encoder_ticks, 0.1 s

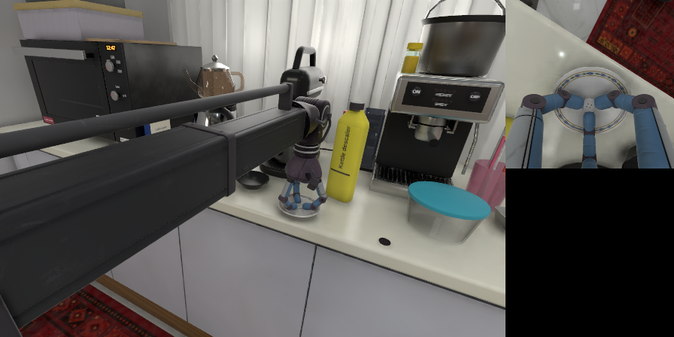R joints 7 201 205 0 -90 -97, 880 -103 786, 0 0 -100, 0 100 0, 18, tips 0 -18 132, 14 8 132, -14 8 132. Torso joints 540. Camera 303 -246 1154, 82 40 -41, 45 -89 4
2127,201,205,2045,1019,945,18,0,-18,132,14,8,132,-14,8,132,540

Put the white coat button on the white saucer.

2128,201,205,2047,1018,945,22,0,-20,132,17,9,132,-17,9,132,540
